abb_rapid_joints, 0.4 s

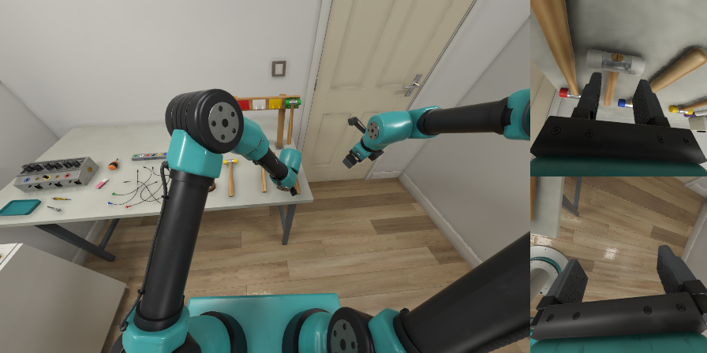R joints 14 12 111 147 -30 -27, 550 -365 240, 43 -9 -90, 48 -82 31, 94. L joints -32 52 112 -81 32 -68, 612 -93 58, 41 6 -91, -13 99 1, 44. Camera 49 -2 680, 67 -2 -74, -2 -100 0
T_ROB_R: MoveAbsJ [14.5,11.6,110.5,146.7,-29.8,-27.4], vmax, fine, tool0;
T_ROB_R: g_MoveTo 94.0;
T_ROB_L: MoveAbsJ [-32.0,51.8,112.4,-81.3,32.3,-68.2], vmax, fine, tool0;
T_ROB_L: g_MoveTo 43.5;

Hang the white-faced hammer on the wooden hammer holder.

T_ROB_L: MoveAbsJ [-29.1,57.2,102.8,-77.0,32.4,-76.0], vmax, fine, tool0;
T_ROB_L: g_MoveTo 33.8;
